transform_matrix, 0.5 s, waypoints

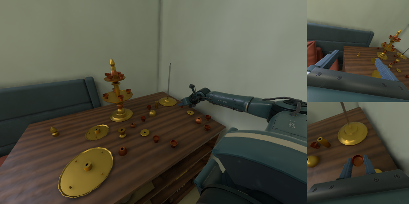R 472 -632 65, 70 -18 -69, -25 -97 1, 32. L 468 313 337, 86 -42 -29, -44 -90 0, 110. Base. Head -39 29. Camera 100 -57 439, 68 -55 -48, -63 -78 0
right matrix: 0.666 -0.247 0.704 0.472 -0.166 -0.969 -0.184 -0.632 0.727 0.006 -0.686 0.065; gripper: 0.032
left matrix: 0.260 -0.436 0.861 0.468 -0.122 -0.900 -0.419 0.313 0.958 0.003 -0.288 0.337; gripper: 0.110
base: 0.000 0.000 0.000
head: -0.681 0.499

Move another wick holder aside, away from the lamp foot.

right matrix: 0.646 0.330 0.688 0.403 0.224 -0.944 0.242 -0.547 0.730 -0.003 -0.684 0.063; gripper: 0.000
left matrix: 0.260 -0.436 0.862 0.468 -0.122 -0.900 -0.418 0.313 0.958 0.004 -0.288 0.337
head: -0.684 0.499
